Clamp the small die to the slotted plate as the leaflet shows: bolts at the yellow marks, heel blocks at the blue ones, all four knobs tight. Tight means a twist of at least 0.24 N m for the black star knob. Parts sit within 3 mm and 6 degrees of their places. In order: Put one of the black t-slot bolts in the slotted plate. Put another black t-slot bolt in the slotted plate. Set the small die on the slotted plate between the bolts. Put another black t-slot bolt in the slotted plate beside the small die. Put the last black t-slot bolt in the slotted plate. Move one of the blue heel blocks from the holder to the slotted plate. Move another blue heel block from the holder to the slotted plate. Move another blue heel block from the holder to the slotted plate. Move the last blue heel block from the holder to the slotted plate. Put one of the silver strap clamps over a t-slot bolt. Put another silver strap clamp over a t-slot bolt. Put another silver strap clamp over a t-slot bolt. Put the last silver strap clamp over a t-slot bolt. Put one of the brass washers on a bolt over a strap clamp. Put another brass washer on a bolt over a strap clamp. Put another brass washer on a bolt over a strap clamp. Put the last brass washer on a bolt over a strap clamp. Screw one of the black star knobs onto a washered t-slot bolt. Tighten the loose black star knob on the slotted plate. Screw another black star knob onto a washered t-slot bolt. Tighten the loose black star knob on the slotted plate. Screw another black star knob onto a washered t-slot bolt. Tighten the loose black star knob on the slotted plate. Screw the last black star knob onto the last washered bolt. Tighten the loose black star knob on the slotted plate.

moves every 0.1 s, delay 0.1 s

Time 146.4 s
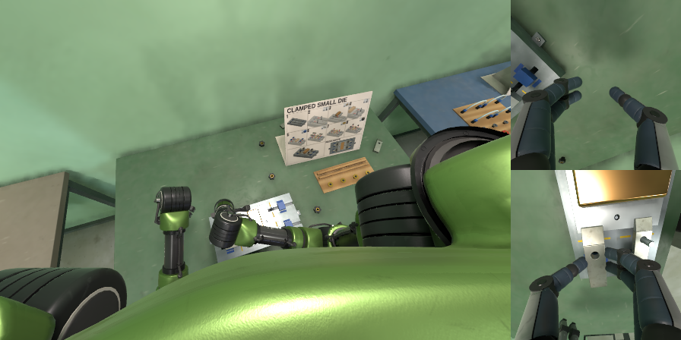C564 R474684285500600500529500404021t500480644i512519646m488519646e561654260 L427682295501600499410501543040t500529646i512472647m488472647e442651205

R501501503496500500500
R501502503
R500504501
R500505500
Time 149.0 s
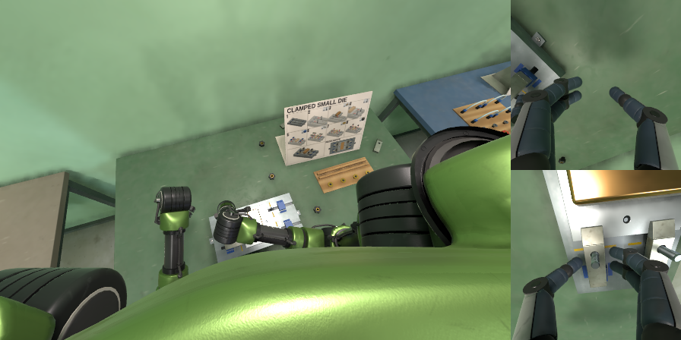C564 R474696286500600497529497404039t500471645i512528647m488528646e563654259 L427682295501600500410501543040t500529646i512472647m488472647e442651206

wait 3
R500498499
R500488499
R500476500500502500500t500501500i500499500
R502462503500512499500t500505499i500496500m500497500
R505455508500524499500t500501500i500498500m500498500
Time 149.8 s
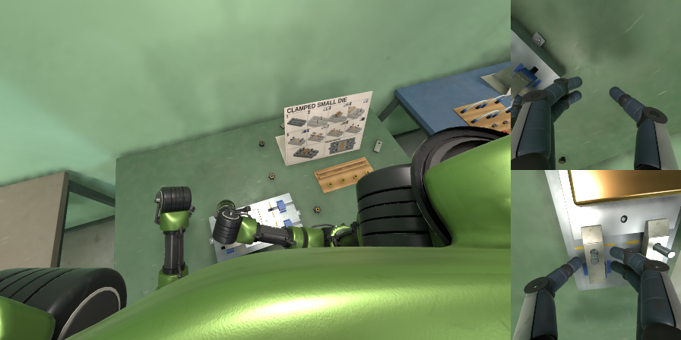C564 R474692286500600497528497404039t500471646i512528647m488528646e562654259 L427682295501600499410501543040t500529646i512472647m488472647e442651205

R513458520502539501500t500505498i500496499m500496499
R520467531504550506500t500499500i500500499m500499500
R527479539507556515500i500501500
R529488540510557523500
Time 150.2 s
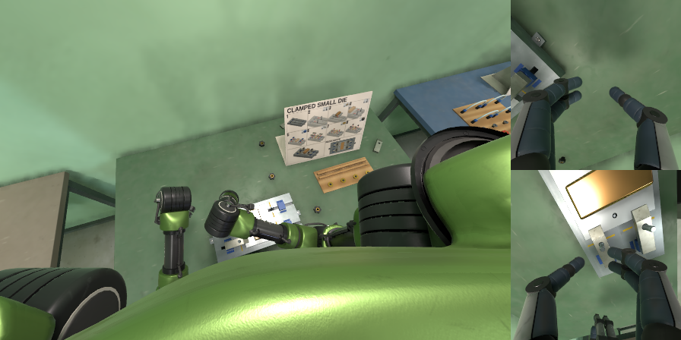C564 R478678292497600498489498401032t500475645i512525646m488525646e556655260 L427682295501600500410501543040t500529646i512472647m488472647e443651206

R529495538509556529500i500501501
R526498534506555532500
R522499529499554534500
R518499524493554535500
